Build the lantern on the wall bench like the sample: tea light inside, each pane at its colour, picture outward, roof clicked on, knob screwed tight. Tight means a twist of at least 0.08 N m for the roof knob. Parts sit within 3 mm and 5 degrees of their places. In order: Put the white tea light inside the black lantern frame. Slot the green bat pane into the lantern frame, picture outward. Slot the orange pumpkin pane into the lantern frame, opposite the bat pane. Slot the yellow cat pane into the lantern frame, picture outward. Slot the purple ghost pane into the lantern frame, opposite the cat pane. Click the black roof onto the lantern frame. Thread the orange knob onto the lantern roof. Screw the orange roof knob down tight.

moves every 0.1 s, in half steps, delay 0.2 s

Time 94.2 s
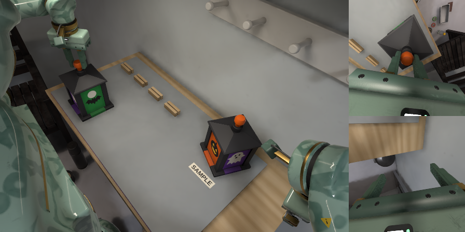C550 R576617295539590521556459572110e549587215 L425625408500600501401500512030e354587400

L499502498500502500530
hold
hold
hold
L500494500
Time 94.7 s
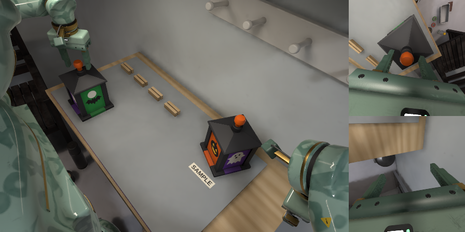C550 R576617295539590521556459572110e549587215 L425626407500600501401500513060e354586400

L500482500
L499466508503500497500
L495448528509500498500
L488450554516500497500
L486476585525500495500
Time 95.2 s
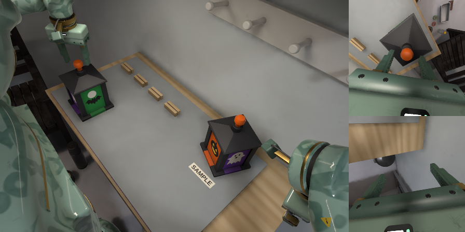C550 R576617295539590521556459572110e550587215 L424618410501600504401501513060e355586401

L483500604530500496500
L479508609533500496500
L480508610533500496500
L482506609535500494500
L483506598532500494500
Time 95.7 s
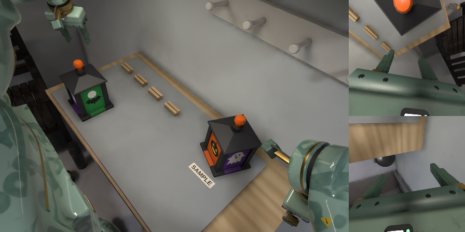C550 R576617295539590521556459572110e549587215 L419617441506594533401501514060e351583398

L489504567522500498500
L492502538514500498500
L497502515
hold
hold
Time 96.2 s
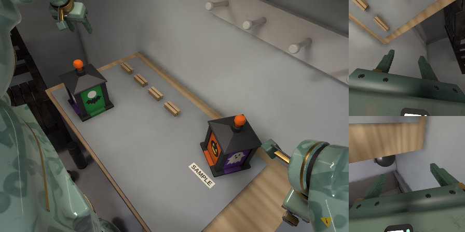C550 R576617295539590521556459572110e549587215 L417618454508589546401501514060e349581396

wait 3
L500500497
hold
hold
L500498500
hold
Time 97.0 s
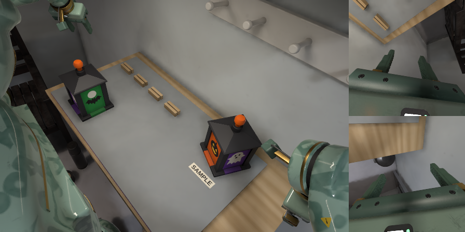C550 R576617295539590521556459572110e549587215 L417618454508588546401501514060e349581396

hold
hold
hold
hold
hold
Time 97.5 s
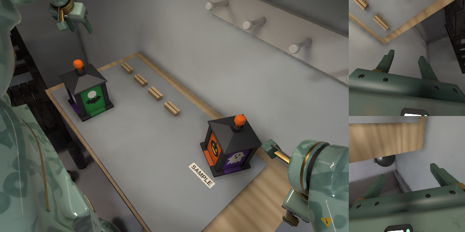C550 R576617295539590521556459572110e549587215 L417618454508588546401501514060e349582396

done
